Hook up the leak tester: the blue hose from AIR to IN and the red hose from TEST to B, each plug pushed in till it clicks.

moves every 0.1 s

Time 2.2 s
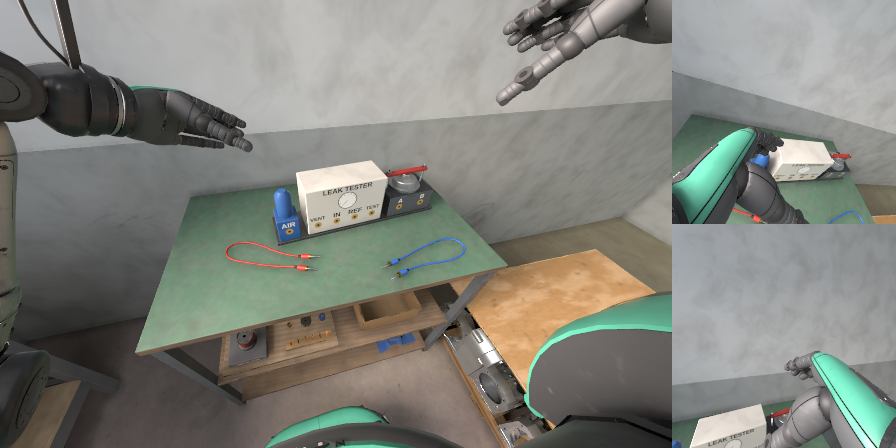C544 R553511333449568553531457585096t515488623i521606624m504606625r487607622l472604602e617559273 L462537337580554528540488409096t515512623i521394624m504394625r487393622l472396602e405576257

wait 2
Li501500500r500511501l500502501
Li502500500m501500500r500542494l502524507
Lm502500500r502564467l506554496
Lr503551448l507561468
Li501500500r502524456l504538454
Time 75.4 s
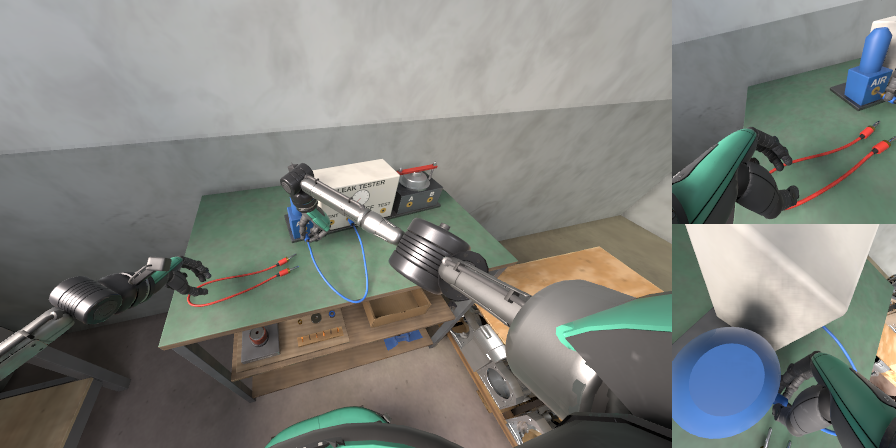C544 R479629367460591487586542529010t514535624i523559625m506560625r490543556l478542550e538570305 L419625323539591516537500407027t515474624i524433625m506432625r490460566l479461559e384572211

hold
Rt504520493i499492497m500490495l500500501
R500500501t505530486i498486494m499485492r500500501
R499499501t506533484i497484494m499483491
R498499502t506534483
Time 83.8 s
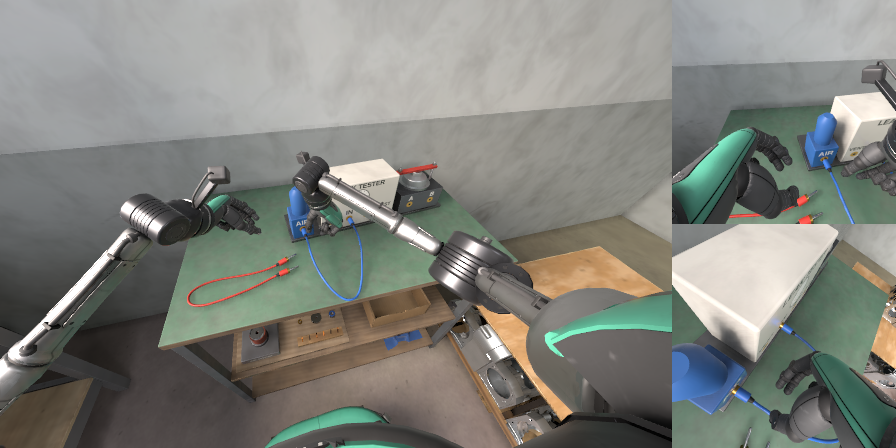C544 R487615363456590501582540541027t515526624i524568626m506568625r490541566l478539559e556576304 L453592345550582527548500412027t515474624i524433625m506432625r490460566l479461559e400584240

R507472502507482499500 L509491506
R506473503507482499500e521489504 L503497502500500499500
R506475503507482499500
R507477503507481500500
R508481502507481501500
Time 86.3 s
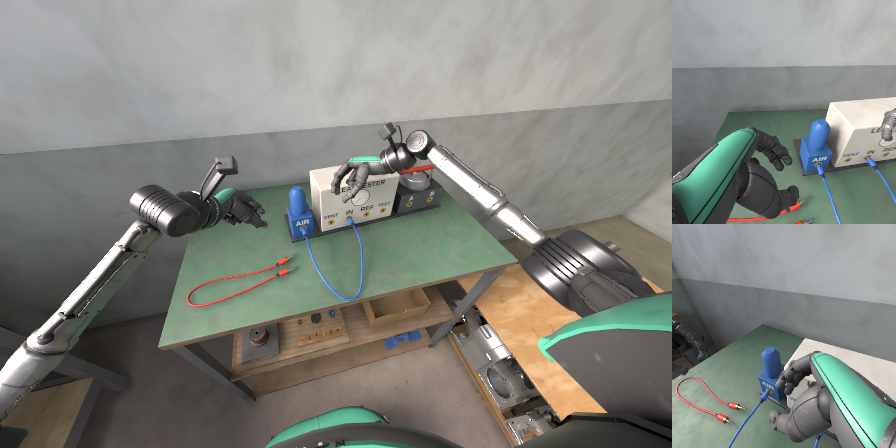C544 R505590370447577464444500583027t515526624i524568626m506568625r490541566l478539559e589569299 L456590346551581528548500412027t515474624i524433625m506432625r490460566l479461559e402584243

hold
hold
hold
R500513501 L500507500498500504500
R500527501 L501516500496500509500e501497507
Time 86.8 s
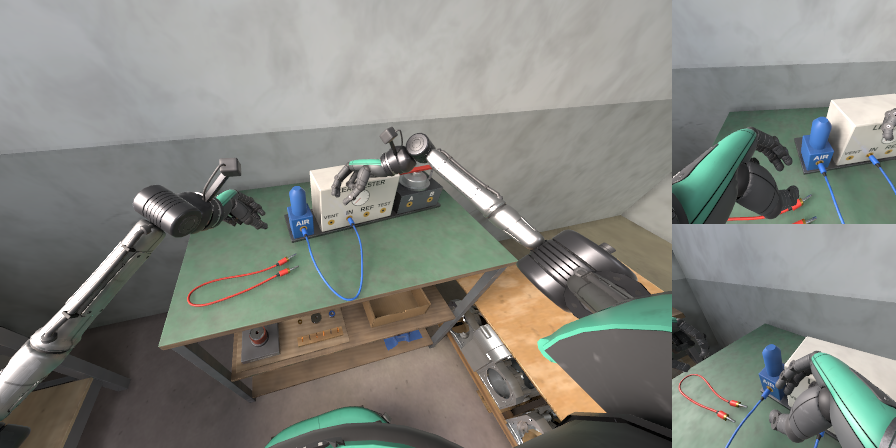C544 R505594371447576463442500582027t515526624i524568626m506568625r490541566l478539559e588569299 L456592346548584526548500412027t515474624i524433625m506432625r490460566l479461559e403584243

R500531500 L502524501494500512500e504497510
R500525500 L502529502492500514500e507498513
R500515500 L502530501492500515500e510498514
L502531501492499516500
L502531501492499516500
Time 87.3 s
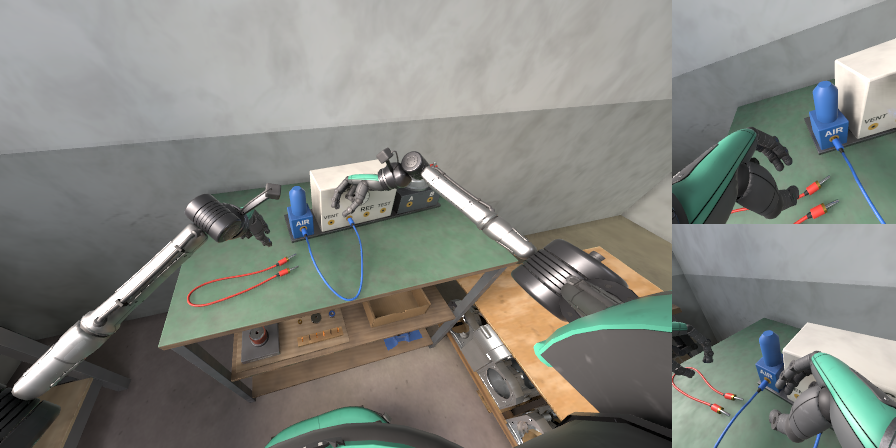C544 R505603370447576463442500582027t515526624i524568626m506568625r490541566l478539559e587573297 L456608346524596513549500413027t515474624i524433625m506432625r490460566l479461559e406583250

L503531501492500515500
R500500500 L503530501492500514500
L502529501494500512500
L501527501496500507500
L500524500
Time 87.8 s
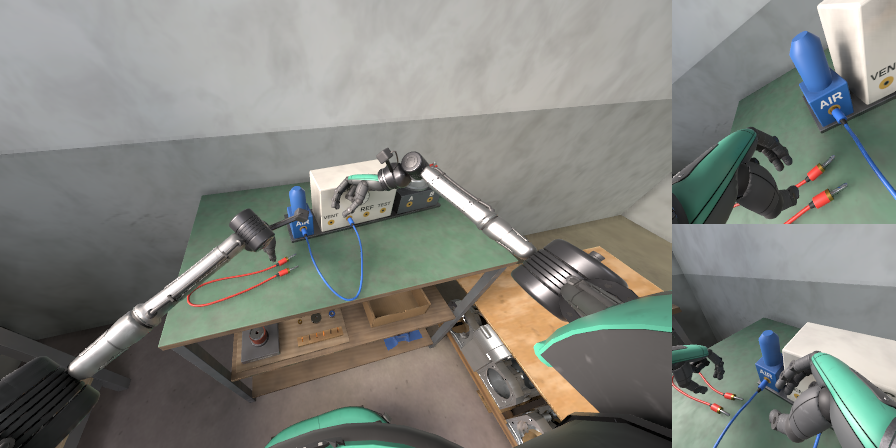C544 R505603370447576463442500582027t515526624i524568626m506568625r490541566l478540559e587573297 L456624346505600502548500413027t515474624i524433625m506432625r490460566l479461559e413584255

L500514499500500501500
hold
hold
hold
L500500500
L502504502500498500500t500497500m500501500
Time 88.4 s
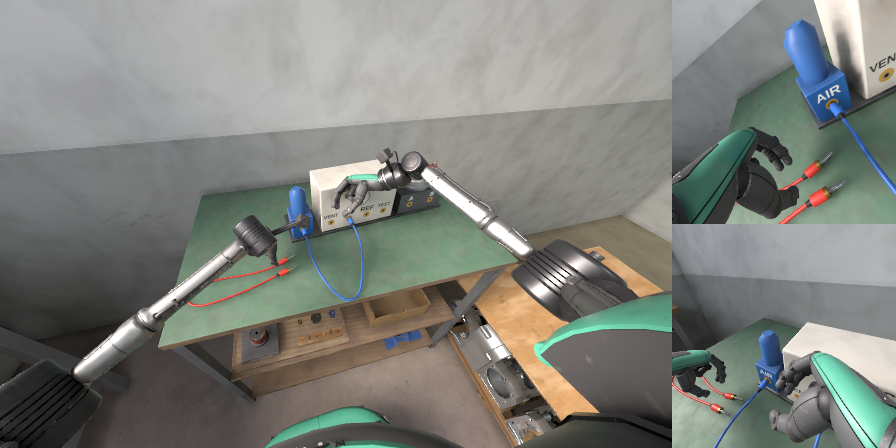C544 R505603370447576463442500582027t515526624i524568626m506568625r490541566l478540559e587573297 L456626346504600503549500413027t515474624i524433625m506432625r490460566l479461559e414585255

L505510506500494500500t501484496i499507499m500507498r500500498l500500499
L508515509500490500500t500496499i500501500m500502499r500500499l499500500
L509518510500489500500t501484495i499508498m500508497r500500498l500500498e520502511
L508518508500492500500t499508502i501498501m500498501r500500501l500500501e516501509
L504517505500495500500m500497502
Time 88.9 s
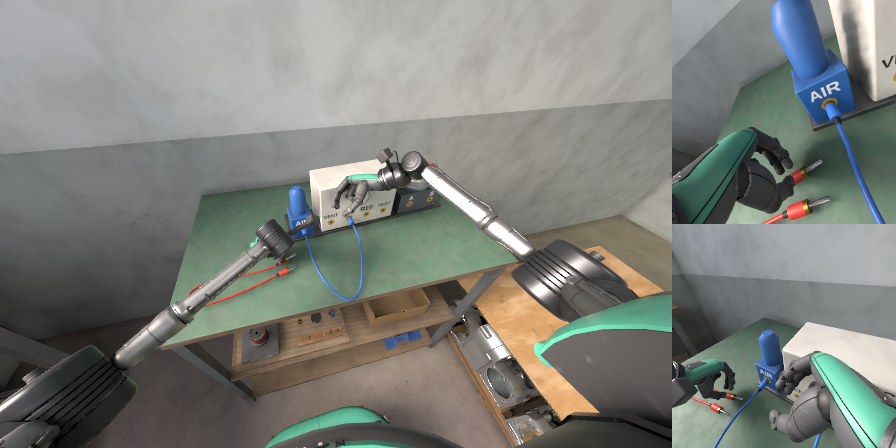C544 R505603370447576463442500582027t515526624i524568626m506568625r490541566l478540559e587573297 L460635351504600503561500421012t515465622i523437625m506437624r490460565l479461559e422586259

L502516501t499511503
L500516499i500498500
L500511499
L500510499500500500500
hold
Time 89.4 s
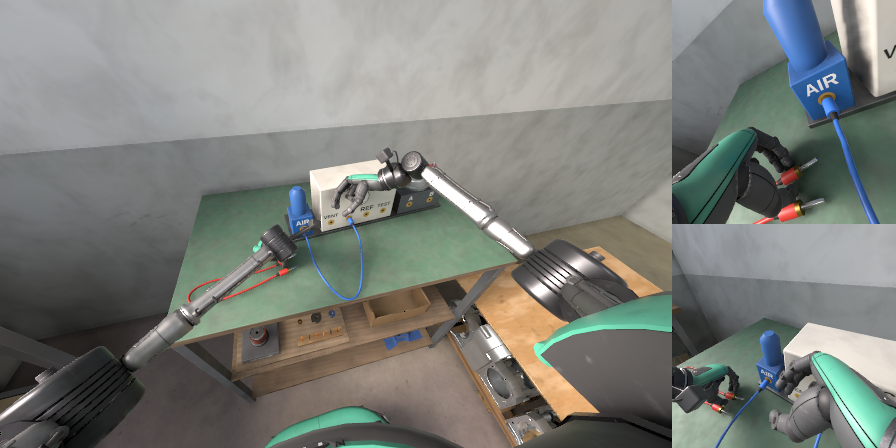C544 R505603371447576463442500582027t515526624i524568626m506568625r490541566l478540559e587573298 L460638352504600504562501422022t515472624i524434625m506435625r490460566l478461560e424587260

R500501502500500500500
hold
L500507499t501496500i500504500m500503501
L501504499
L501502500t500495500i500504500
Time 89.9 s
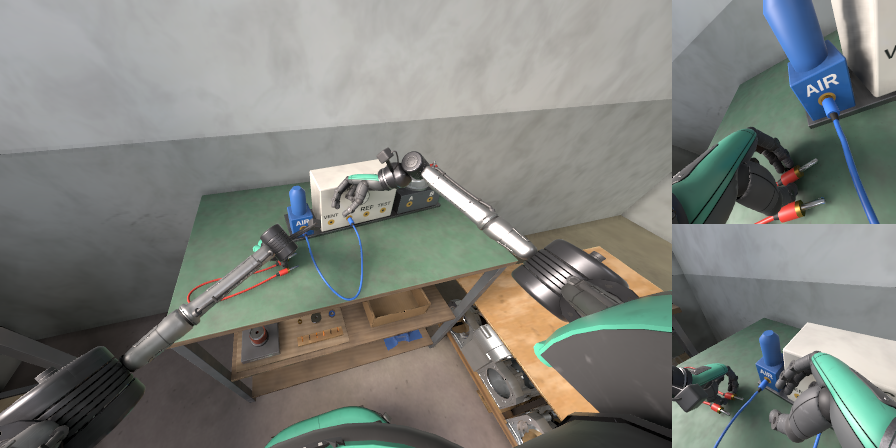C544 R505603370447576463442500582027t515526624i524568626m506568625r490541566l478539559e587573297 L460638351504600504562501422018t515470624i524437625m506437625r490460566l478461560e425587259

Lt500496500i500504500m500504500
Lt500496500i500504500m500504500
Lt500496500i500504500m500504500
L500502499i500501500m500501500
Lt501491497i499503498m500503498r500500498l500500498
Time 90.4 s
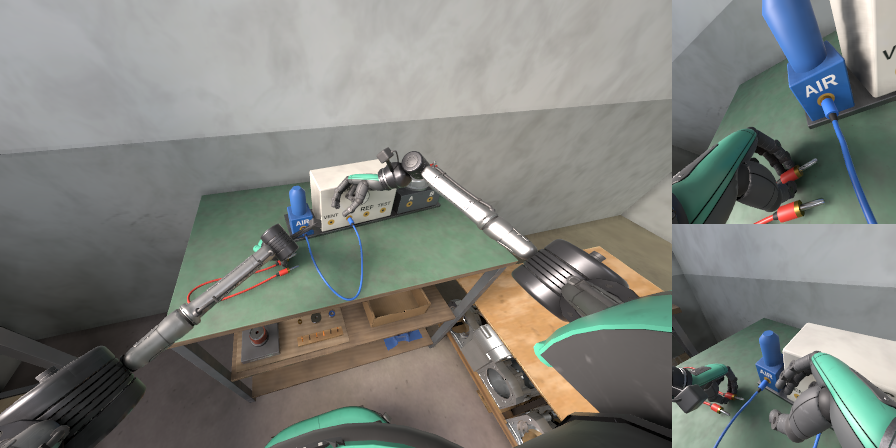C544 R505603370447576463442500582027t515526624i524568626m506568625r490541566l478539559e587573297 L460638351504600504562500422012t515467625i524440626m506440625r490460566l478461560e425587259

Lt502485494i498506497m500506497r500500497l501500497
L500502499t502484494i498507497m500507497
Li499508498m500507497r500500497l501499497
L500495500r500500497
L500484499l500500498
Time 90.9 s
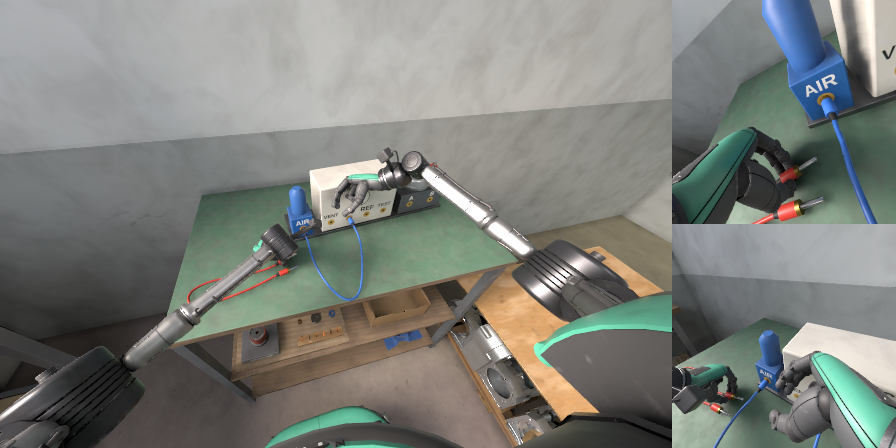C544 R505603370447576463442500582027t515526624i524568626m506568625r490541566l478540559e587573297 L460637351504600503562500422010t515465624i524441625m507440624r490460561l479460555e425587259

L498473499501500498500r500500497l500500498
L496468497503500496500
L493464495506500493500r500499497l500499498e479496492
L490460493508500489500
L486456492510500486500
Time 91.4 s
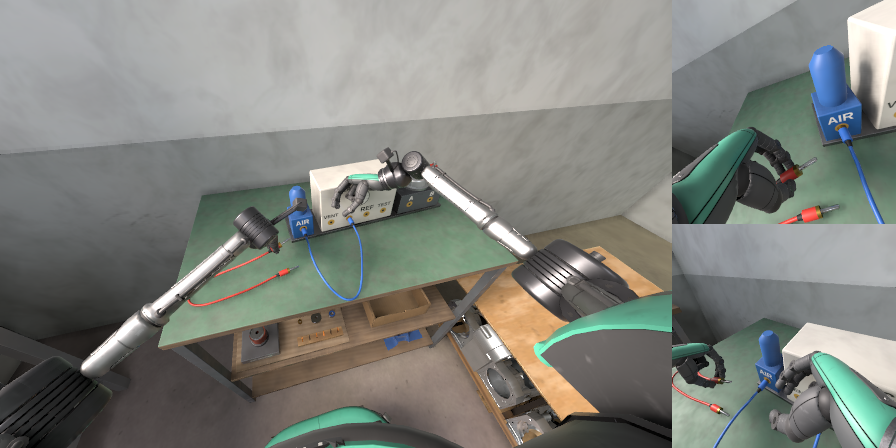C544 R505603370447576463442500582027t515526624i524568626m506568625r490541566l478539559e587573297 L458621349514598511562500422010t515466624i524441625m507440624r490459558l479459553e416586256

L485455490511500485500r499499498l500499498
L483456489512499485500
L480458487512498486500e474497474
R495502496502500498500 L476461485511496486500r500498499e474496471
R486506489505500493500 L472463483511495486500
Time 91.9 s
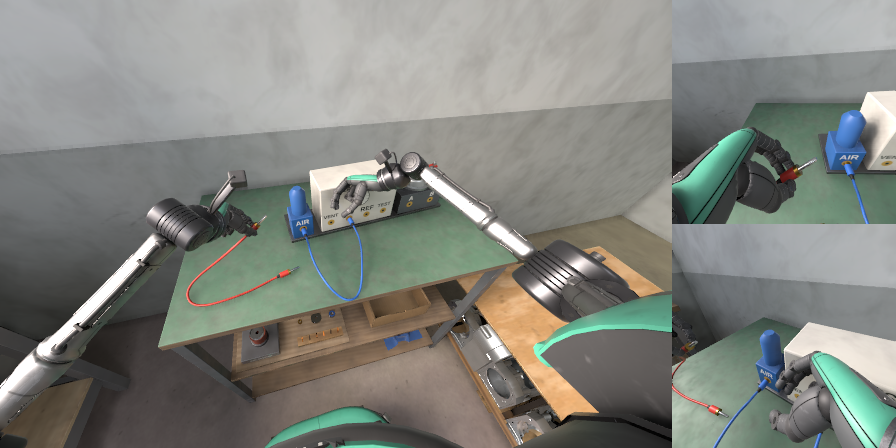C544 R503604369449578464442500582027t515526624i524568626m506568625r490541566l478539559e587573297 L448596343540585535566500425010t515466624i524441625m507440624r490457556l478458551e402585241

R476510482507500489500 L468466481511493487500
R469512477509500486500 L464469478511491488500
R465514474511500485500 L462472477511490489500
R464515472511500485500 L462474478510490490500
R464515472511500485500 L468478481509492492500e485488464
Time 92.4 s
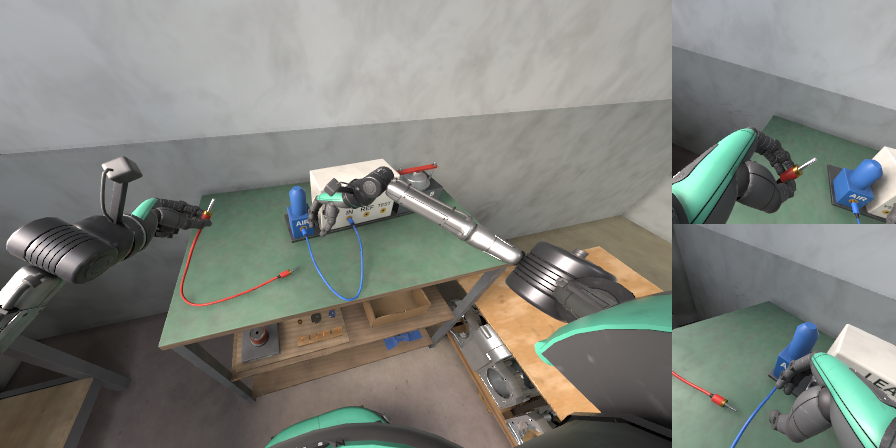C544 R488611357471594479442500581027t515526624i524568626m506568625r490541566l478540559e585574297 L429579333547567558577500437010t515466624i524441625m507440624r490457556l478458551e392582220

R465515474511501484500 L476484486507494495500e489489472
R467515476511501484500 L486491492504496497500
R471515479510500485500 L494496497
R479518485508500489500
R489522492505500494500 L500500500500500500500
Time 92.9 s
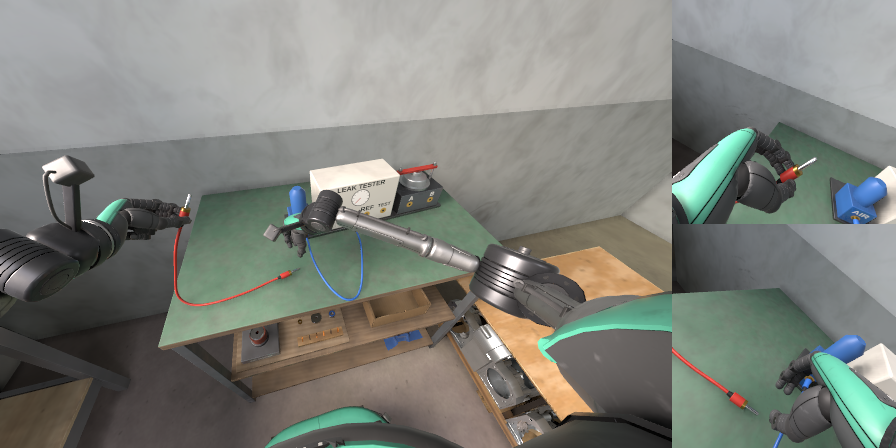C544 R474620347495600496442500582027t515526624i524568626m506568625r490541566l478540559e572578300 L424576330547562563580500440010t515466624i524441625m507440624r490457556l478458551e389579212

R497520497e496504498
R500510499
hold
hold
L500500500
R495504496500501500500
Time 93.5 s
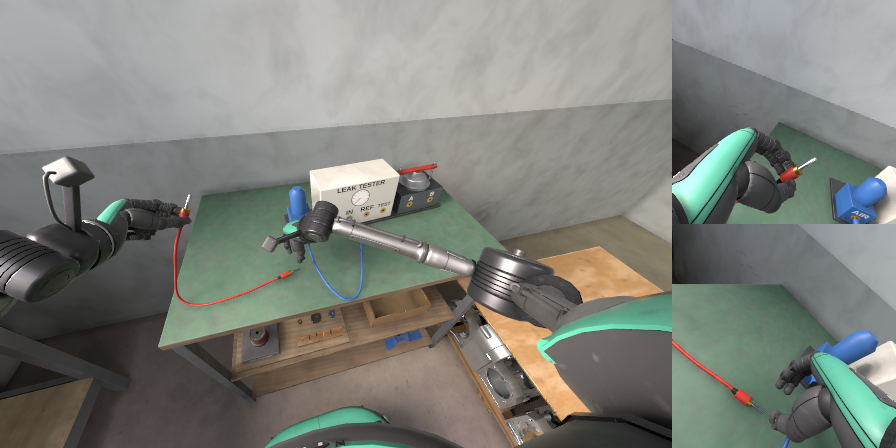C544 R474624346496600497442500582027t515526624i524568626m506568625r490541566l478540559e571579300 L424576330547562563580500440010t515466624i524441625m507440624r490457556l478458551e389579212

R488511490500503500500
R483516485500504500500
R481518483500504500500
R485519487500504500500
R491517493
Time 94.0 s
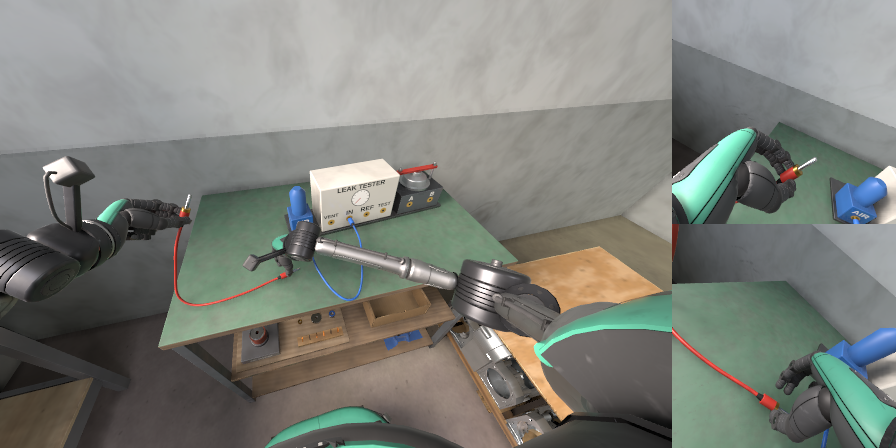C544 R466632340495600497448500585027t515526624i524568626m506568625r490541566l478540559e564584297 L424576330547562563580500440010t515466624i524441625m507440624r490457556l478458551e389579212

R496516496
R499515499
R500512500
hold
hold
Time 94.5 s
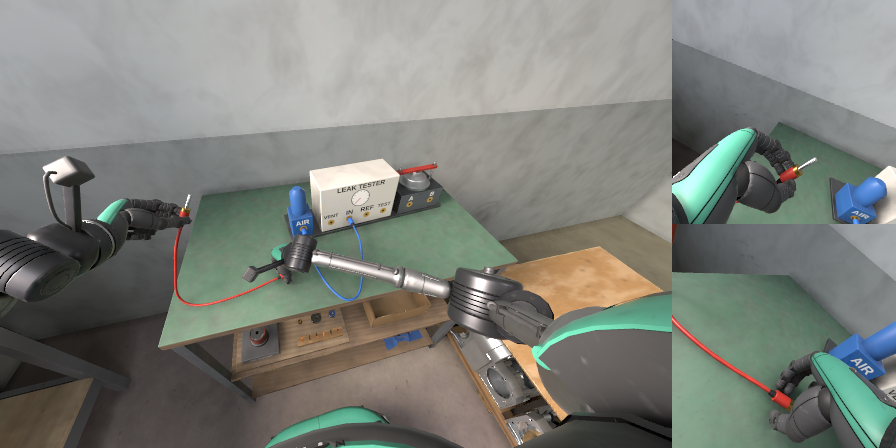C544 R465639339495600497448500585027t515526624i524568626m506568625r490541566l478540559e562587295 L424576330547562563580500440010t515466624i524441625m507440624r490457556l478458551e389579212

hold
R501501500
R500503500
hold
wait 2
R501502500t501502500i500497500m500498500
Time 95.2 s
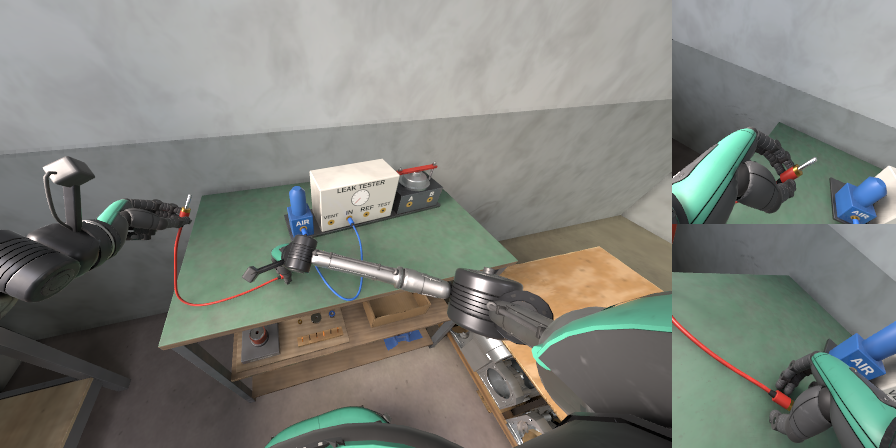C544 R465639339495600497448500585027t515526624i524568626m506568625r490541566l478540559e562587295 L424576330547562563580500440010t515466624i524441625m507440624r490457556l478458551e389579212

Rt501508500i500491500m500492500
Rt501503500i500498500m500499500
R501502500t501510498i500496499m500496499r500500498l501500499
Rt501517495i499493497m499493497r500500497l501500497
Rt501518494i499491497m499491497
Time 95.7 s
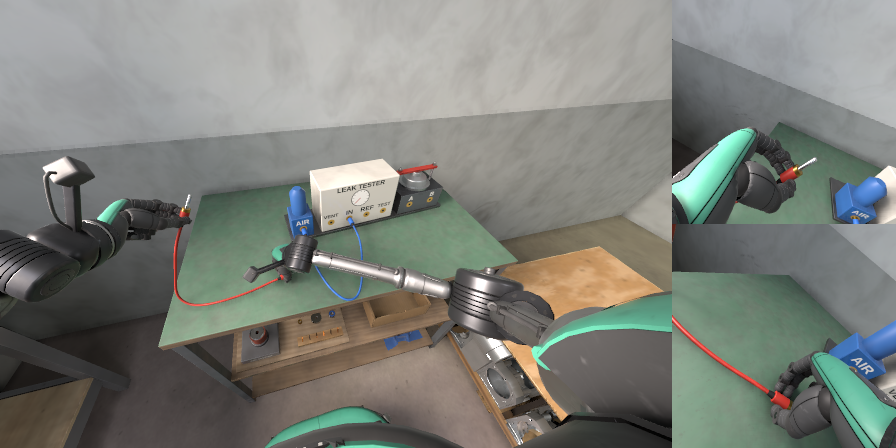C544 R465640339495600497448500585012t516534623i523561625m506562624r490541565l479540558e562587295 L424576330547562563580500440010t515466624i524441625m507440624r490457556l478458551e389579212

Rt501513496r500500497
Rr500500497l500500498
Rt501511496l500500498
Rt501512496i499493498r500500497l500501498
R500499500 L500499500
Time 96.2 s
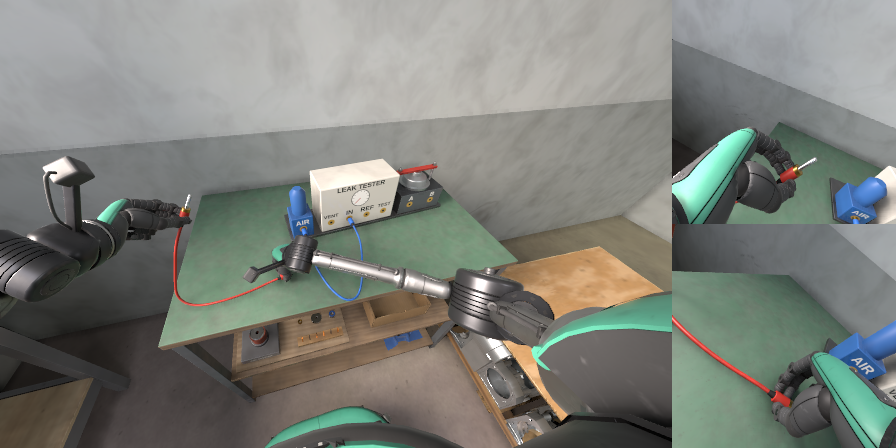C544 R465640339495600497448500585010t516536623i524561625m506561624r490540560l479540554e563587295 L424576330547562563580500440010t515466624i524441625m507440624r490457556l478458551e389579212

R501489500r500501497l500501498 L500496500
R501477500500500501500e504493507 L500493500
R503468501499500503500e508490508 L500492500500499500500
R505465502497500505500i499492498m500494498r500501498l500501498 L501493500500498500500
R510457505494500509500 L501494499500496500500
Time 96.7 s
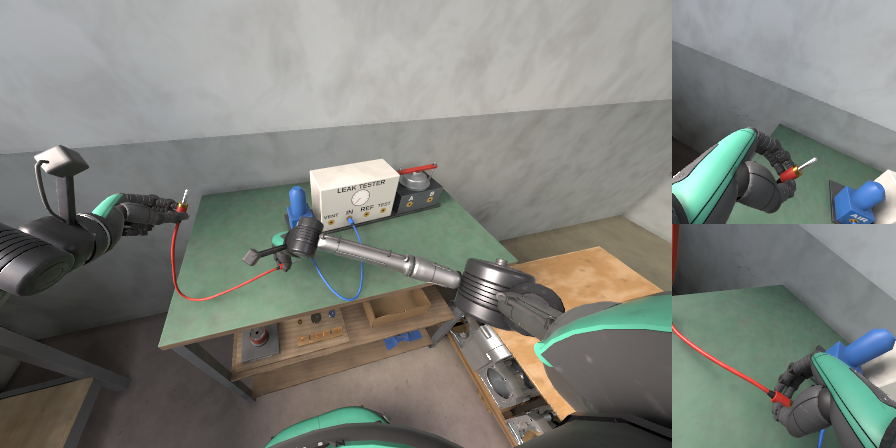C544 R466628339491600496448499586010t516535623i524561625m506561624r490542558l478541552e566583297 L424573330546562564581500442010t515466624i524441625m507440624r490457556l478458551e389579214

R513451507492500513500 L501494499500494500500
R516447509491500515500r499501499 L502493500500494500500
R517447510490500516500 L503493501500494500500
R519448513491501516500e523485502 L506494502500494500500
R520451516491502515500e522485501 L511494504501494500500
